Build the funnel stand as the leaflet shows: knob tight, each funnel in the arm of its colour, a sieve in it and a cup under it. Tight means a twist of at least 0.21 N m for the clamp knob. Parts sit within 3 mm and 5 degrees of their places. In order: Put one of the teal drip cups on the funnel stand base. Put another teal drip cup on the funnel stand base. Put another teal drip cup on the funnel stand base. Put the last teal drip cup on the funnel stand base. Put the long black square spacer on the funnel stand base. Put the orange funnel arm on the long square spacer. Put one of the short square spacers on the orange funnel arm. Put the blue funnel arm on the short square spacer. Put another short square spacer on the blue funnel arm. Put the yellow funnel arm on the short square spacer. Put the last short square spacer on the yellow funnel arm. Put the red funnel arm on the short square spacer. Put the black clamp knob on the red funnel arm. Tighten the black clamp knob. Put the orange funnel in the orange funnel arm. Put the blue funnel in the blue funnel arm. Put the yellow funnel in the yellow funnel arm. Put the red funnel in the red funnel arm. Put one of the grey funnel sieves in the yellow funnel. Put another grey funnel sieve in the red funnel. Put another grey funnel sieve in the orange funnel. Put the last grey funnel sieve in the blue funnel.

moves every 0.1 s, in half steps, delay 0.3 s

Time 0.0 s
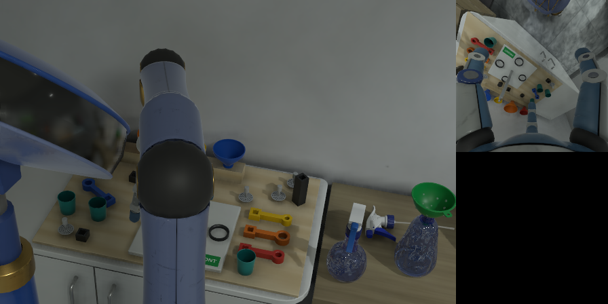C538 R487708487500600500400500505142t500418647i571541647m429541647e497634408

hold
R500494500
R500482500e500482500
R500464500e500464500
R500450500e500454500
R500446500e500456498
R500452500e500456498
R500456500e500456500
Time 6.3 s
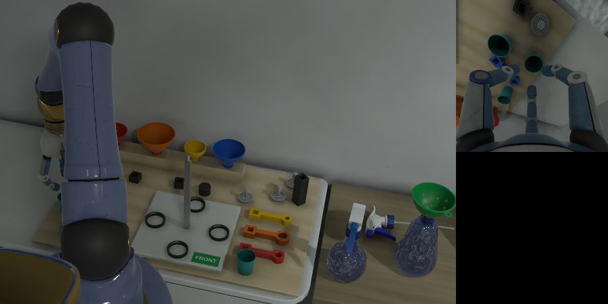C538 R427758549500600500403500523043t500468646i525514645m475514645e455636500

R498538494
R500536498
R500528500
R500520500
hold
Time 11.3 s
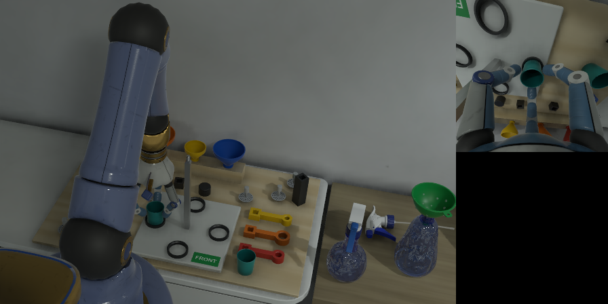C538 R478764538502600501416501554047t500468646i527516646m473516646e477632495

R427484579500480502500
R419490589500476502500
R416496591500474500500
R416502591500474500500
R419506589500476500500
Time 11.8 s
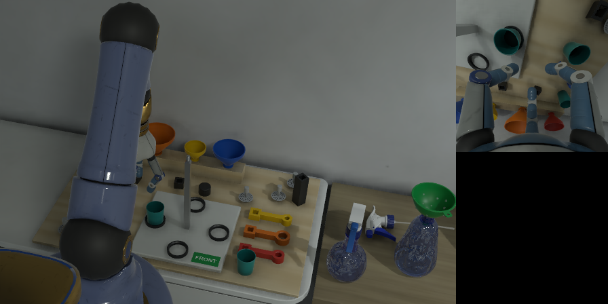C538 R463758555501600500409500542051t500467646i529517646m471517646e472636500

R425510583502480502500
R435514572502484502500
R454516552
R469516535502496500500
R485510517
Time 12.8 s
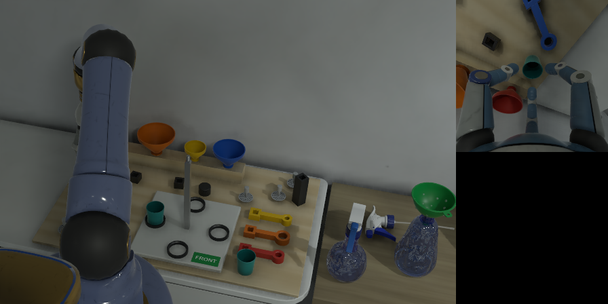C538 R439762582500600500402500522051t500466646i529517646m471517646e461657517

R500526498
R500530500
R500526500502500500500
R500520500
hold
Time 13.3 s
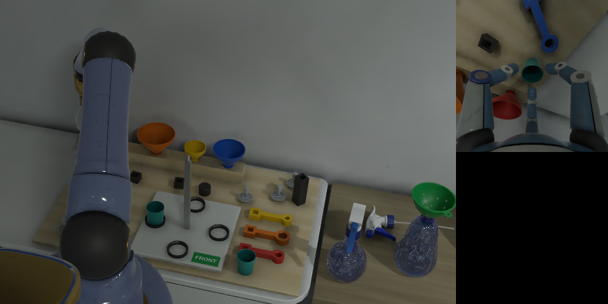C538 R439767582500600500402500522051t500466646i529517646m471517646e461659518

hold
R500500498
hold
Rt500502500i498499500m502499500
Rt500508500i493496500m507496500
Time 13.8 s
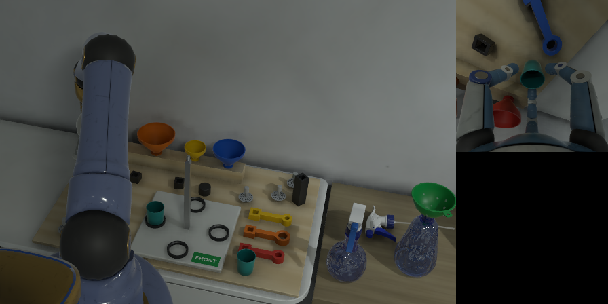C538 R439770582500600501402500522051t500466646i529517646m471517646e461661518

Rt500512500i490494500m510494500
Rt500508500i493496500m507496500
Rt500503499i496498499m504498499
Rt500506497i491495496m509495496
Rt500510495i486492493m513492493
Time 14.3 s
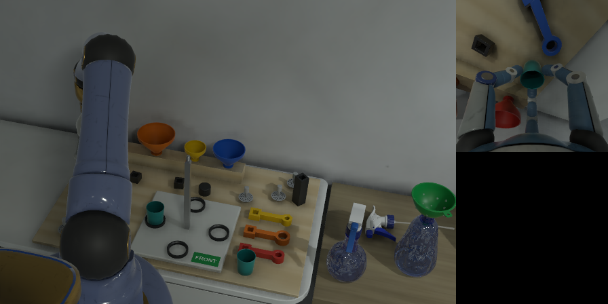C538 R439770582500600501402500522035t500475647i523513647m478513647e461660518

Rt500509496i487493494
R500498498
R506486492m512494495
R515474483
R531470467
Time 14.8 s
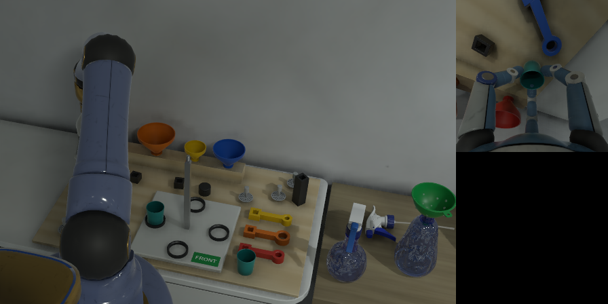C538 R439770582500600501402500522033t500476646i522512646m478512646e461660518

R548472458
R566464458
R581452465
R593436472
R597426478
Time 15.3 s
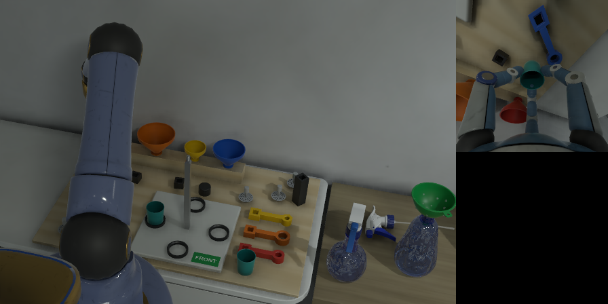C538 R446763575500600501402500522033t500476646i522512646m478512646e465652514

R595418482
R593414486
R593412488
R593416488
R591434485498502500500
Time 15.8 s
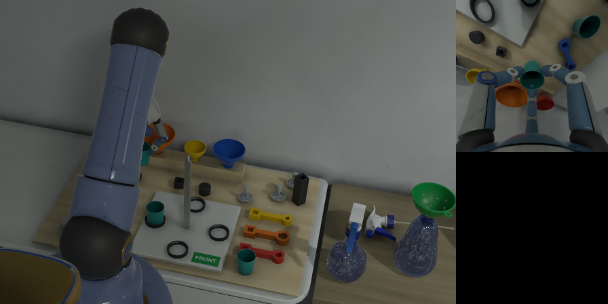C538 R472743567500600501402499522033t500476646i522512646m478512646e479636499

R585458483
R569500477
R555542472
R539580467
R525602465
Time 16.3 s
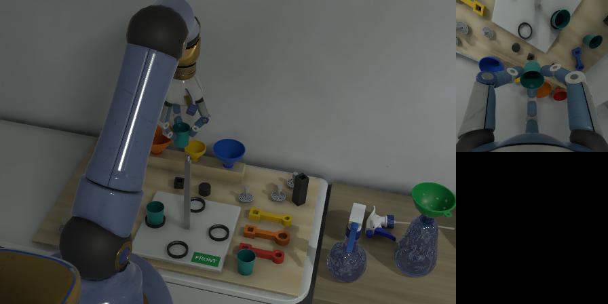C538 R494730563499600501403499522033t500476646i522512646m478512646e487631490

R513606464
R507596470e507526528
R503572478
R501548486
R500524492
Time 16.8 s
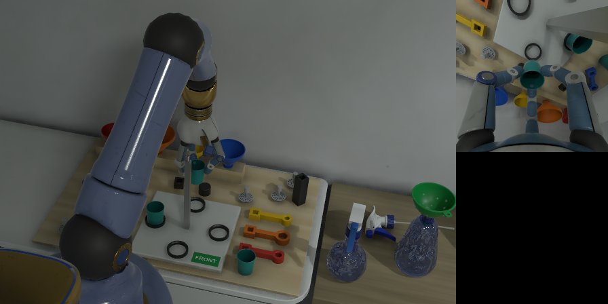C538 R500754554499600500403499522033t500476646i522512646m478512646e492637495

R500508496
hold
hold
R500508502
R498518502
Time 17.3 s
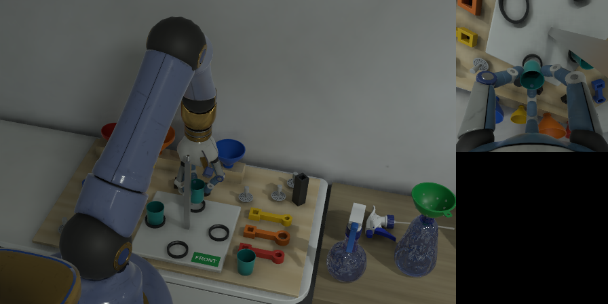C538 R500761552500600501403500523033t500476646i522512646m478512646e492639497

R498524502
R500522502
R500518500
R500512500
hold
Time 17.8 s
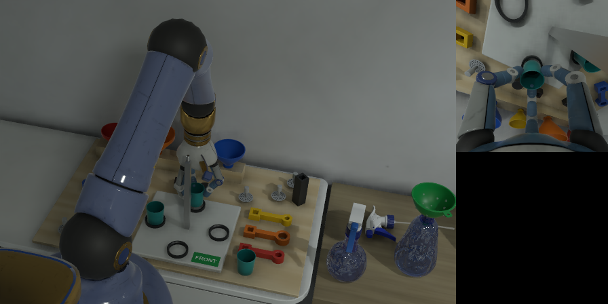C538 R500765553500600500403500523033t500476646i522512646m478512646e493642499

hold
hold
R500500500t500504499i493497498m506497498
R500502500t500501500i499500500m501500500
Rt500499500i501500500m499500500
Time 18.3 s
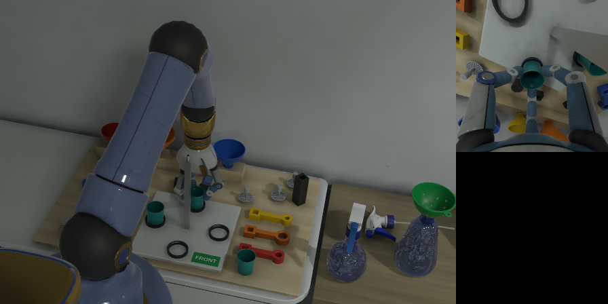C538 R500767553500600501403500523033t500476646i522512646m478512646e493642500

R500500500t500498500i501501500m499501500
R500498500t500498500i502501500m499501500
R500494500t500497500i502501500m498501500
R498480504t500494500i505503500m495503500
R495462514
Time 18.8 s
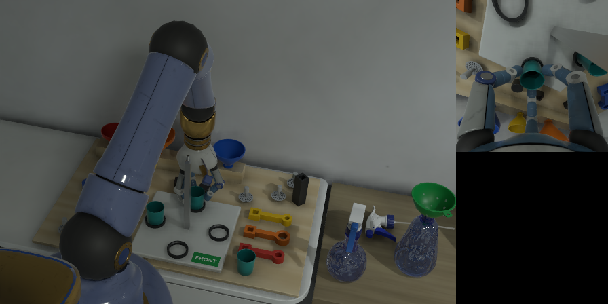C538 R500767553500600501403500523038t500473646i524513647m476513646e493642500

R489444538
R480434559
R463432565t500499500
R446440554
R419458523
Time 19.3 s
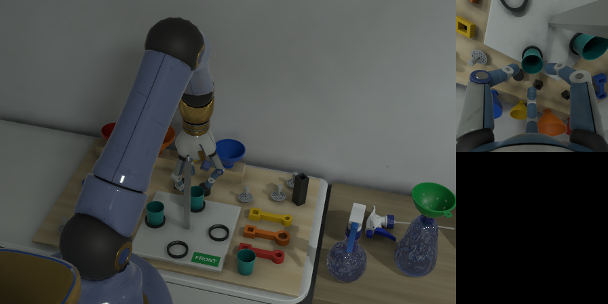C538 R498756560500600501403500523049t500467646i529516647m472516646e491640499

R398480492
R387502464500498500500
R384520446
R387534432
R393540428498500502500
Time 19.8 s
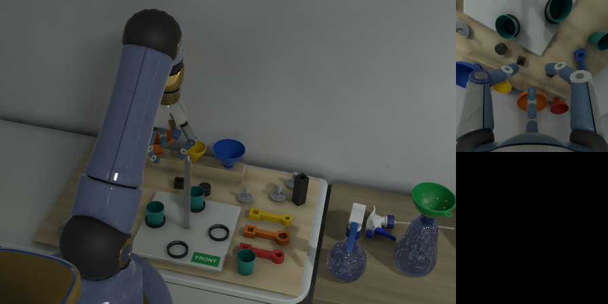C538 R476748564500600501402500522050t500467646i529516647m471516646e480636498

R405544430
R418544439
R440538454
R461528468
R481516485
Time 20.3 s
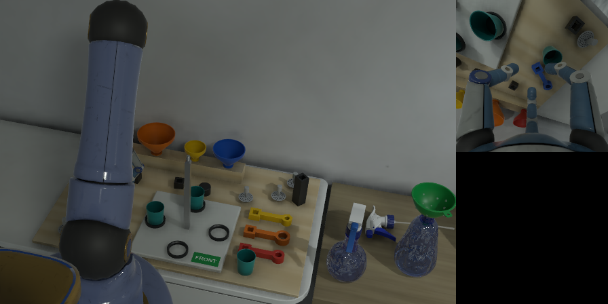C538 R450758547500600500402500522050t500467646i529516647m471516646e467633497

hold
hold
hold
hold
R500508500
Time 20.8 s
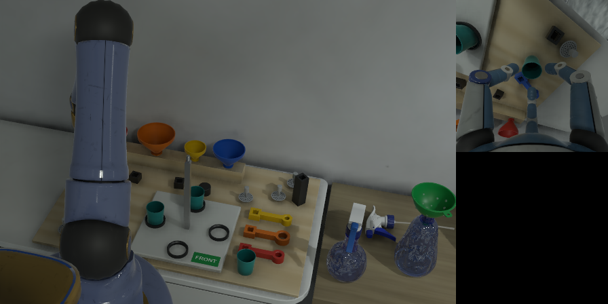C538 R445762543500600500402500522050t500467646i529516647m471516646e463634498

R500518500
R500528500
R500530502500498498500
R500526500
R500518500
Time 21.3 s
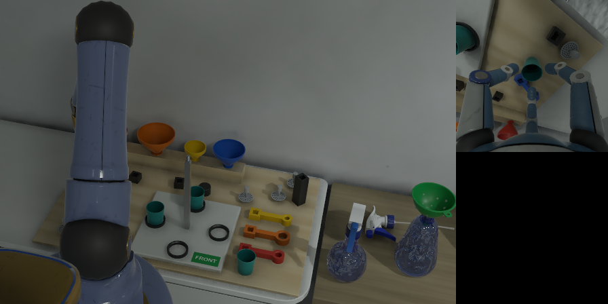C538 R444765543500600500402500522050t500467646i529516647m471516646e463636500

R502510500
R500504500
R500500500
hold
hold
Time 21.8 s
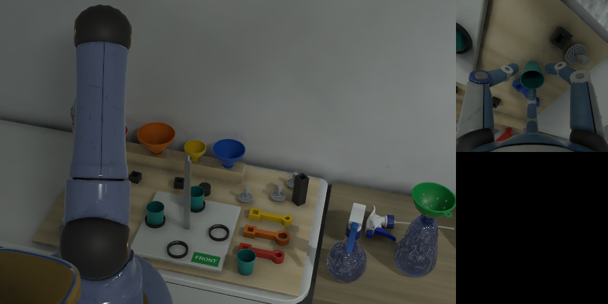C538 R445770543500600500402501521050t500467646i529516647m471516646e462639503

hold
Rt500505500i495498500m504498500
Rt500511500i490495500m509495500
Rt500511500i490494500m510494500
Rt500501499i497498499m503499499
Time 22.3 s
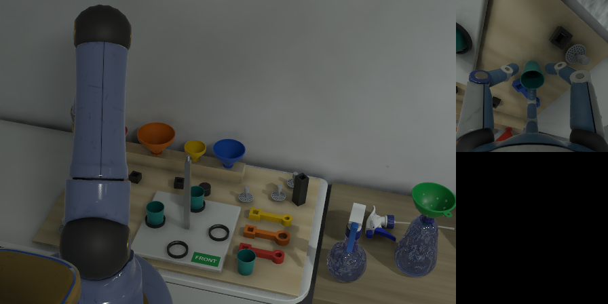C538 R445770543501600500402501521048t500468646i528516647m472516646e462639503

Rt500504498i493496497m507496497
Rt500509496i488493494m511493494
Rt500511496i487493494m513493494
hold
R504492496
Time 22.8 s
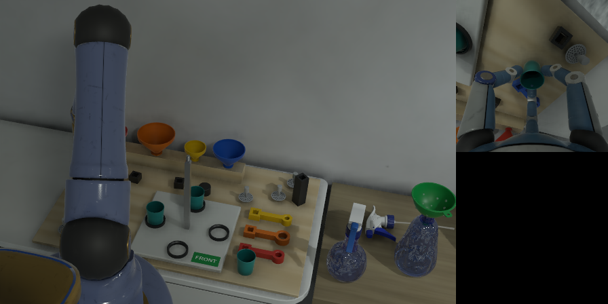C538 R445770543500600500402501521035t500474646i522513646m478513646e462639503

R512480492m512493495
R531472481
R557472464
R582472449
R598470440
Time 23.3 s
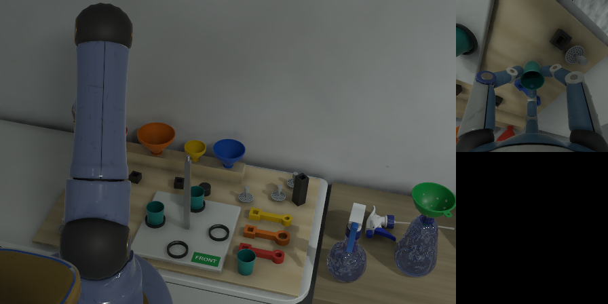C538 R448766541501600500402501521034t500475646i521512646m478512646e464636500

R609470436
R613472436
R612482440
R604496446
R586508457
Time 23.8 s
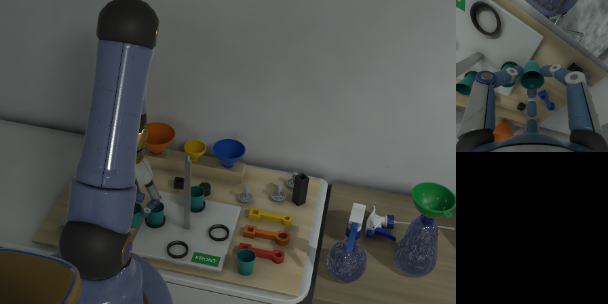C538 R469760528500600500402500521034t500475646i521512646m478512646e474628489

R559516472
R533516483
R514510495
R504502498
hold
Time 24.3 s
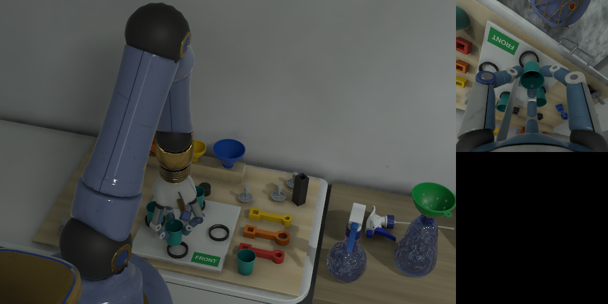C538 R491761516500600500402500521034t500475646i521512646m478512646e487625480

hold
R500512502502502498500
R502526502504500498500
R502532500
R500526500
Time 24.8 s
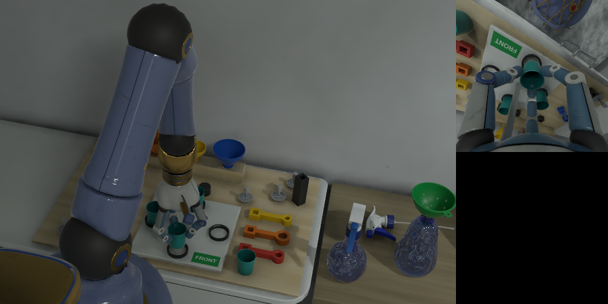C538 R492761516501600500402501521034t500475646i521512646m478512646e487625480

R500514500
R500504500
hold
Ri489492495m512492495
Rt500507497i491494496m509494496
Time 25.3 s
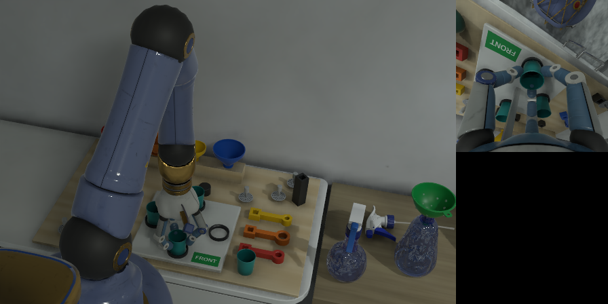C538 R492767516501600501402501521034t500475646i521512646m478512646e488629486

R500502500t500502499i497498499m503498499
R500504500t500499500i500501500m500501500
Rt500499500i501501500m499501500
R500500500t500498500i502501500m499501500
Rt500498500i502501500m498501500
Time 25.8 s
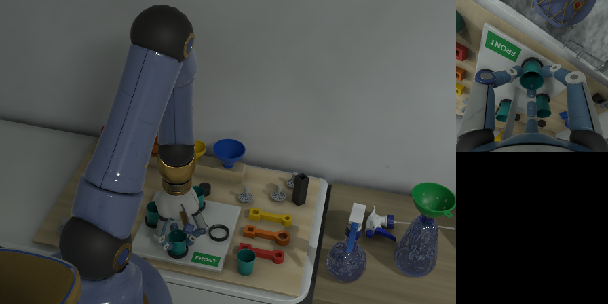C538 R492767516501600502402501521035t500474646i522513646m477512646e488629486

R500494498t500495500i505503500m496503500
R502482496i505503500m496503500
R506468494t500496500m496502500
R529462481t500498501
R557464468
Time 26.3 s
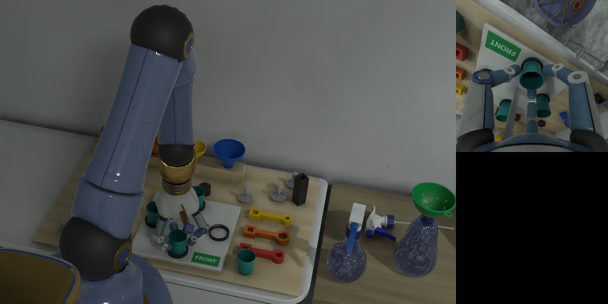C538 R492766516501600501402501521046t500469646i527516646m473515646e487628485

R594476462498502502500
R617488464
R625502475
R615512484498500500500
R586518495
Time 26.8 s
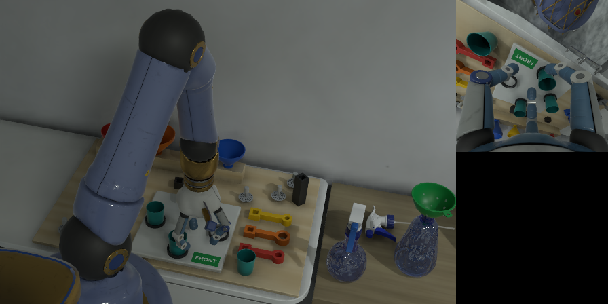C538 R510759508500600501402500522050t500467647i528517646m471516646e496625471

R554518504i501500501
R524512505
R508504502
hold
hold
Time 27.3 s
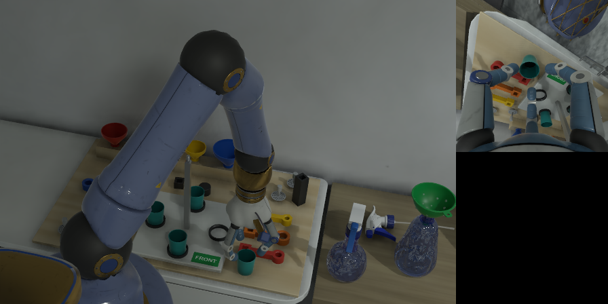C538 R529762507500600500402500522051t500467647i529517647m471516646e508630470

hold
hold
hold
hold
R498500502
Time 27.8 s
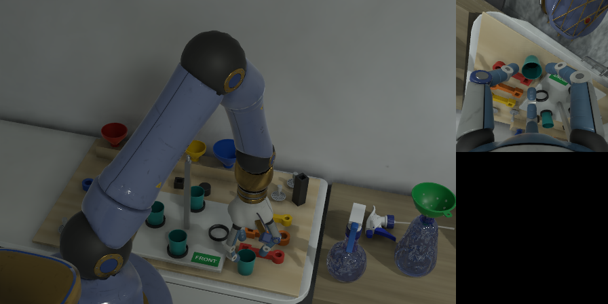C538 R529762507500600500402500522051t500467647i529517647m471516646e507630470

hold
hold
hold
R502508500
R502516500
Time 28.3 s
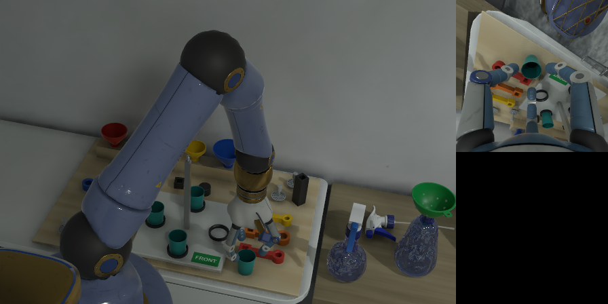C538 R529762507500600500402500522051t500467647i529517647m471516646e507630470

R502526500
R502528500
R502526498
R500518500
R500510500
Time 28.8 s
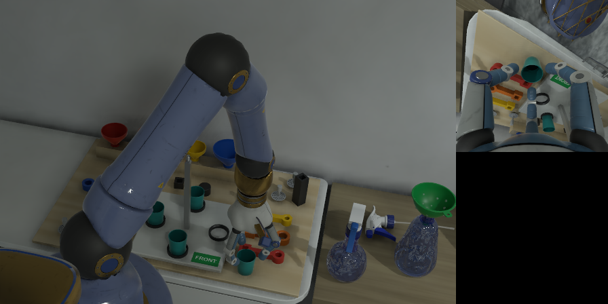C538 R529766507500600500402500522051t500467647i529517647m471516646e509632472

hold
hold
hold
Rt500503500i497498500m502499501
Rt500509500i492495500m507497501
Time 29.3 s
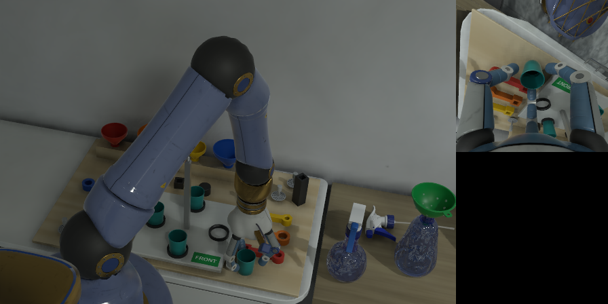C538 R529770507500600500402500522051t500467647i529517647m471516646e511635475

Rt500513500i489494500m510495501
Rt500503499i497499499m503499499
Rt500504498i494496497m506497497
Rt500507497i489493495m510494495
R498496500t500510496i487492494m512493495
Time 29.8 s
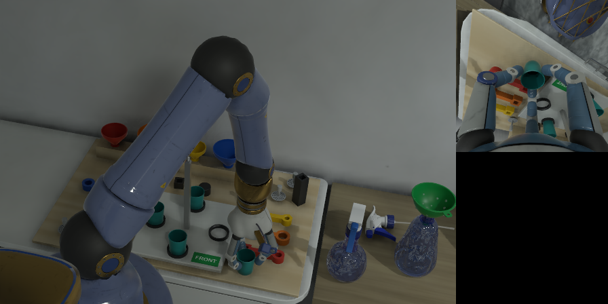C538 R529770507500600500402500522036t500475647i523513648m477514648e511635475

R496482504
R491466514
R474458541m512493495
R455460570e459486524
R445472588t500510496i487492494
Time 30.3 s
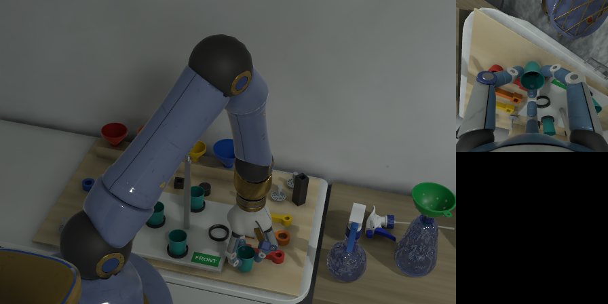C538 R529766508500600500402500522034t500476646i522513646m478513646e509633473

R445486590500502502500
R457502568
R470510545
R485508521
R496502508
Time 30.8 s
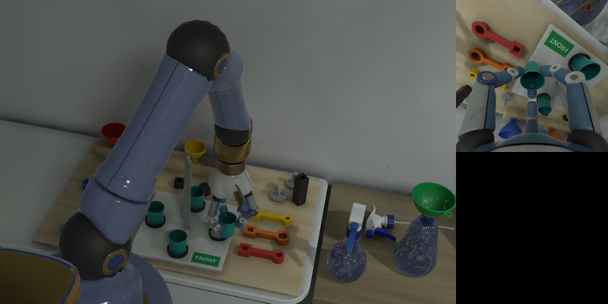C538 R517760528500600500403500523034t500476646i522512646m478513646e501632482

hold
hold
hold
hold
hold
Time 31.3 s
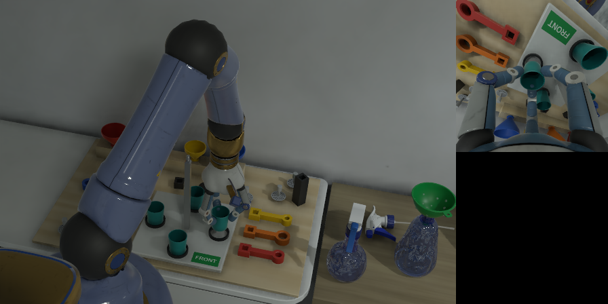C538 R515761531500600500403500523034t500476646i522512646m478513646e501633484

R502500498
hold
hold
hold
R498512500498500496500
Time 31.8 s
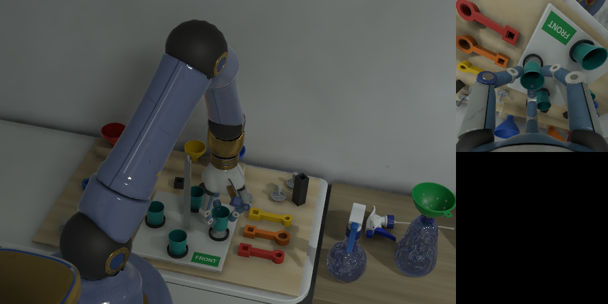C538 R515762530500600500403500523034t500476646i522512646m478513646e501633484

R496522500
R496528500
R498522498500500498500
R500514498
Ri488491494m512492495
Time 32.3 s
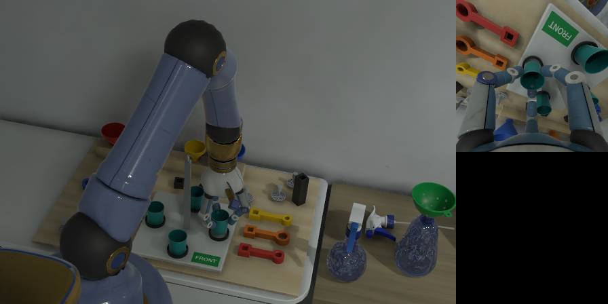C538 R514765530501600499403501523034t500476646i522512646m478513646e501635487

hold
hold
R500502500t500508497i491494496m509494496
Rt500503499i497498499m503498499
Rt500499500i500501500m499500500
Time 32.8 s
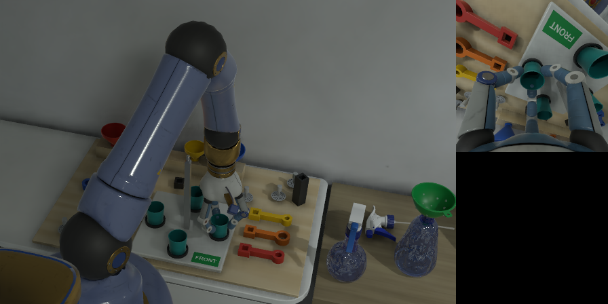C538 R514767530502600499403502523034t500476646i522512646m478513646e500636488

R500500500t500499500i501501500m499501500
R500498500t500498500i501501500m498501500
R500496500t500498500i502501500m498501500
R500484500t500495500i504502500m496502500
R504470504502504500500i504502500
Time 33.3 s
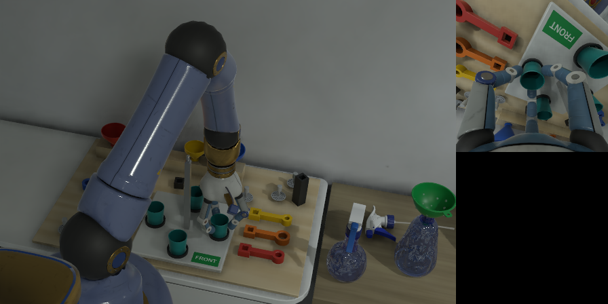C538 R514767530502600499403502523037t500474646i523513646m476514646e500636488

R521462517504516496500i503502500
R541462532508534492500t500498500
R556464546511554486500
R566468555513570480500
R568472557511580476500
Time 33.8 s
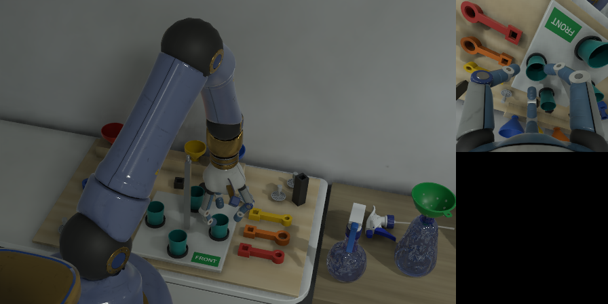C538 R519760533505600502406504534047t500468646i528516646m473516646e498633486

R566478555509582474500
R564482556505582472500
R564484556501582470500
R570486561497582470500
R574490563493580472500
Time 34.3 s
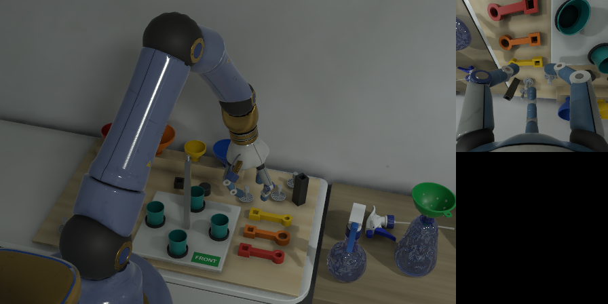C538 R536753547525597499451514586048t500467646i528516646m472516646e489638497

R574494563491568476500
R570500561493556480500
R554506544495536486500
R537512529
R519510515500504496500
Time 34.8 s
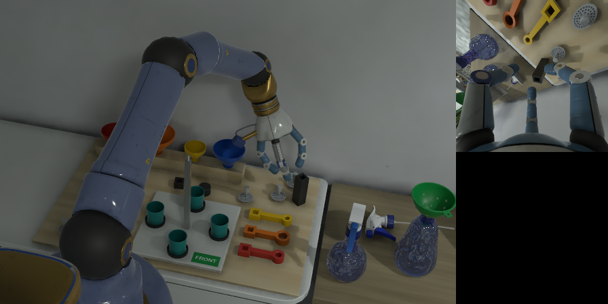C538 R555750562536589472516523596048t500467646i528516646m472516646e491665516

hold
hold
hold
R502510500500500500500t500502500i499499500m501500500
R502524498t500501500i498499500
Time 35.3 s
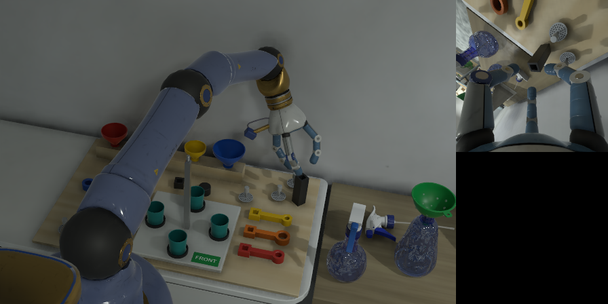C538 R560752566537588469524524594048t500467646i528516646m472516646e495677519

R500536498500502500500t500505499i494496498m506497498
R498542498t500500501i500500501m499500500
R500536500500502500500t500504499i496498499m504497499
R500526500t500500501i501501501m499500501
R500514500t500503499i496498499m502499500
